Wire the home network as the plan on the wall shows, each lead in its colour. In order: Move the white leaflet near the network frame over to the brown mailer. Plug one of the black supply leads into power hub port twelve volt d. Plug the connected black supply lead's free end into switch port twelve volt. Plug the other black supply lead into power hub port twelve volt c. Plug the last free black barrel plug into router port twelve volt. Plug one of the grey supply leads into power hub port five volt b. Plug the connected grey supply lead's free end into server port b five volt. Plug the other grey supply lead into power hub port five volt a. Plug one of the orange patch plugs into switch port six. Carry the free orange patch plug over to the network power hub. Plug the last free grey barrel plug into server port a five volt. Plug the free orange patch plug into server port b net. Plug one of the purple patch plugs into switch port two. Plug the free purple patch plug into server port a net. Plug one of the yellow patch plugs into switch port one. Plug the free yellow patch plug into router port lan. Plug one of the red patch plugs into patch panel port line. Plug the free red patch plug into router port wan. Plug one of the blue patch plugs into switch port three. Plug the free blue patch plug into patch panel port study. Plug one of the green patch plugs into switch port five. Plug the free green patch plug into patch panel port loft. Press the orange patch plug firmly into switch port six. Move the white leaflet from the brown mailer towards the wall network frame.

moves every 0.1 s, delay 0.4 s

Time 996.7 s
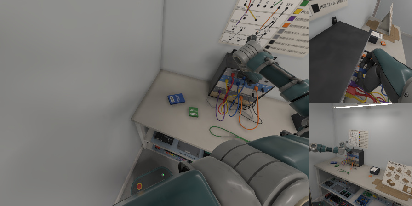C555 R622603363512592537594502465003t516534607i518558609m507546563r490543556l478542550e615563275

R500499503
hold
hold
hold
hold
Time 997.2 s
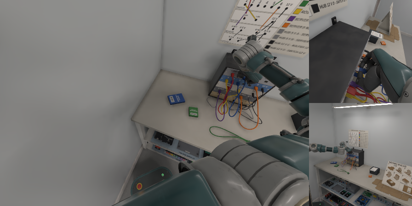C555 R622603364511592538594503465003t516534607i518558609m507546563r490543556l478542550e615563275

R498499502500501500500
R497499502500503500500
R496499501501506500500
R495498501501507500500
R495498502500506500500
R495498502500505501500
hold
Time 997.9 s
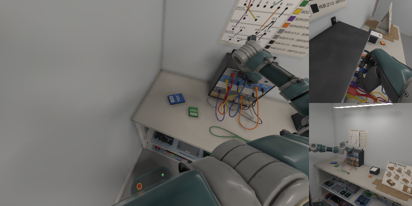C555 R622604364512592537593503463003t516534607i518558609m507546563r490543556l478542550e615562276

R497499503
hold
Rt506525482
hold
hold
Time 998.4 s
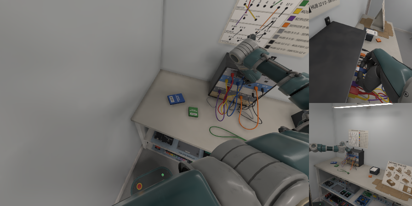C555 R621604363516592536589503454003t516534607i518558609m507546563r490543556l478542550e614559279

hold
R497498500t506524483i506476481
R497498497t506523485i505477483
R497499494t505522486i505478484
R498499492500500500500t504521486i505479485
